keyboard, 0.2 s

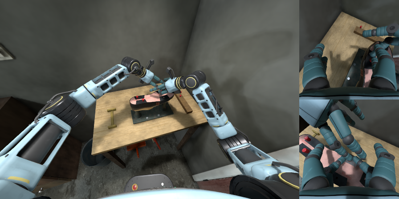R 65 400 453, -57 64 52, 67 0 74, 112, tips 19 -66 131, 19 66 131, -19 17 131, -19 -17 131. L 32 401 508, 54 74 40, 66 -7 -75, 112, tips 19 66 131, 19 -66 131, -19 -66 131, -19 68 130. Base. Head -5 49. Camera 599, 0 75 66, 100 0 0

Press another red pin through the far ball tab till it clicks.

R> x1
